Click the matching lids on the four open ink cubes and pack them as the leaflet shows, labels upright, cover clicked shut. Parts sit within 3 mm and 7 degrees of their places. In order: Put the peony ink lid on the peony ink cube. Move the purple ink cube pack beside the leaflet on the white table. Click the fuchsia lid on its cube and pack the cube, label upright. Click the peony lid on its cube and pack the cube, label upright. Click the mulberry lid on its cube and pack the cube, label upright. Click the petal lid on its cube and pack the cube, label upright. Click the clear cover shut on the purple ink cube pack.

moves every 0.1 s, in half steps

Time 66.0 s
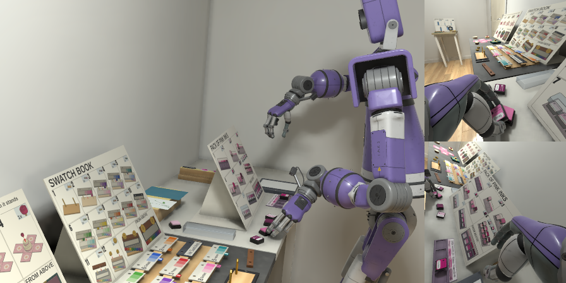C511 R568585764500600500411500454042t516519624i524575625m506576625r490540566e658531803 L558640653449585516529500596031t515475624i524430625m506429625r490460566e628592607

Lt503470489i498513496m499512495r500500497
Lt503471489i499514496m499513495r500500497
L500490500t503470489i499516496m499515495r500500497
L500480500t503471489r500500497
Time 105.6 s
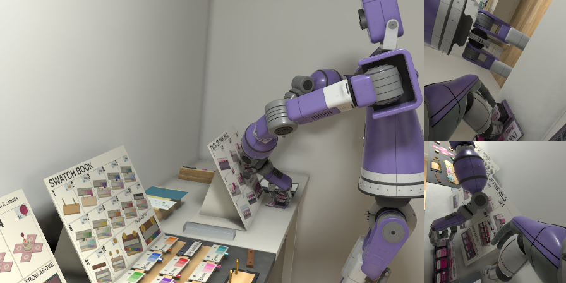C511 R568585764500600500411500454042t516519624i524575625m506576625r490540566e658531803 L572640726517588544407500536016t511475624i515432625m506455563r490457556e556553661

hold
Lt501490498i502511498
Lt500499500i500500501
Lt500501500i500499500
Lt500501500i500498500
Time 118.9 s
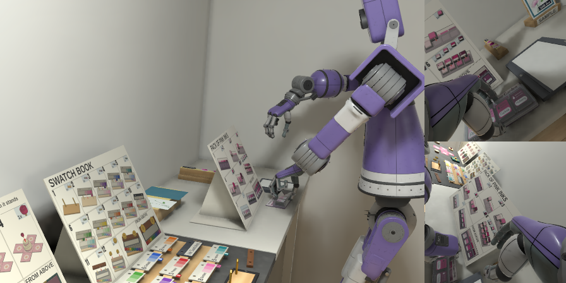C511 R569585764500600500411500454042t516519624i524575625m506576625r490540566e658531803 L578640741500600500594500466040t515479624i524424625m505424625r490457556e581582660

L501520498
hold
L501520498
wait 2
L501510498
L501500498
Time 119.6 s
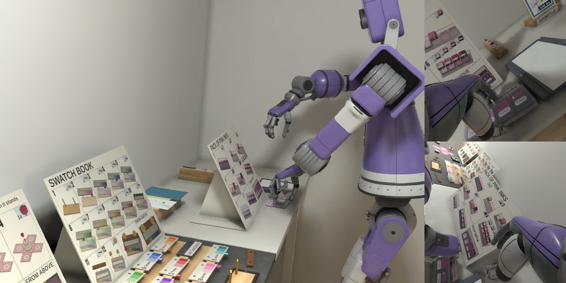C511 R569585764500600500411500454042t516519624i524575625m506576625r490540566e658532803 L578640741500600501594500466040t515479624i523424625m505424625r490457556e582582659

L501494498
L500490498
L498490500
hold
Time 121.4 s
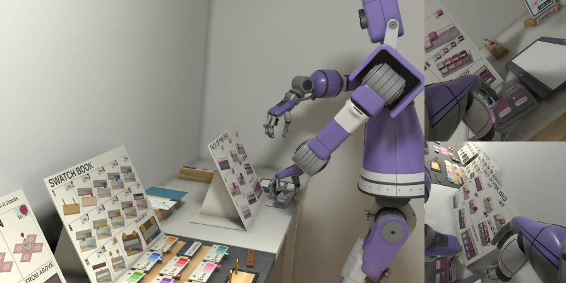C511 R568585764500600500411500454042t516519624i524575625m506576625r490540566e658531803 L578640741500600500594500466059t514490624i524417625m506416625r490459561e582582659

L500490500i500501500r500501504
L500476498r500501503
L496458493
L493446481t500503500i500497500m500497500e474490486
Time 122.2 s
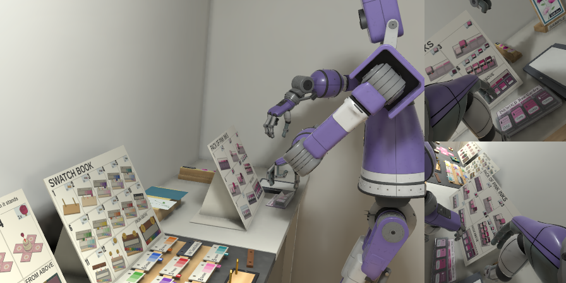C511 R568585764500600500411500454042t516519624i524575625m506576625r490540566e658531803 L573624727500600501594500466075t515498624i524408625m506408625r490460566e573579646

L473470416e472486420
L477474430e479484431
L484482450e487488454
L488488470e491492471
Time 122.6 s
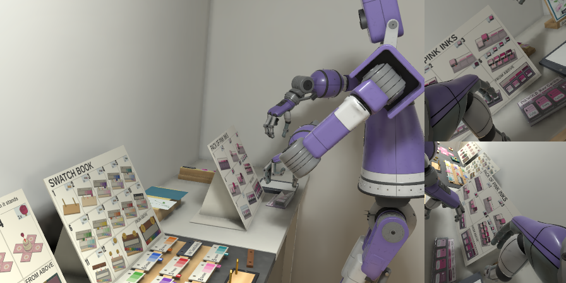C511 R568585764500600500411500454042t516519624i524575625m506576625r490540566e658531803 L569618712500600501594500466078t515500624i524407625m506406625r490460566e568576631

L494496485
hold
hold
hold
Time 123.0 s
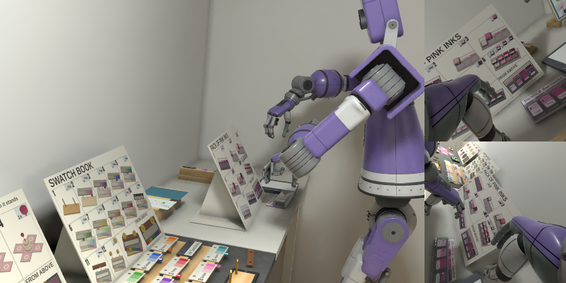C511 R568585764500600500411500454042t516519624i524575625m506576625r490540566e658531803 L568617710500600500594500466078t515500624i524407625m506406625r490460566e567576629

hold
hold
hold
hold
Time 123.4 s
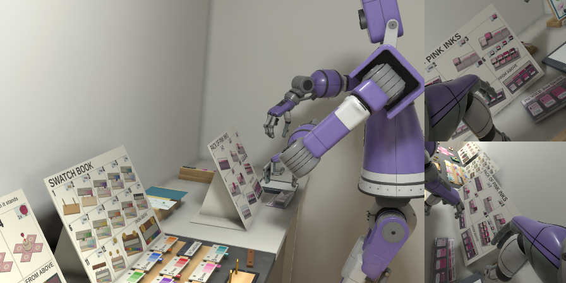C511 R568585764500600500411500454042t516519624i524575625m506576625r490540566e658531803 L568617710500600500594500466078t515500624i524407625m506406625r490460566e567576629

hold
hold
hold
hold
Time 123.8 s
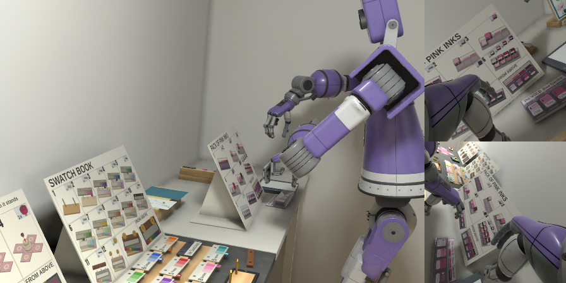C511 R568585764500600500411500454042t516519624i524575625m506576625r490540566e658531803 L568617710500600500594500466078t515500624i524407625m506406625r490460566e567576629

done
